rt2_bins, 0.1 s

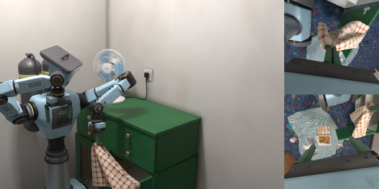R 370 -164 1049, 0 0 -100, 0 100 0, 110. L 317 110 813, 18 -9 -98, 98 7 18, 3. Camera 1789 -916 1630, -70 66 -28, 68 73 2

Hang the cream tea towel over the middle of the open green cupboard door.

0 128 128 128 128 128 128 0 131 128 115 120 128 127 245
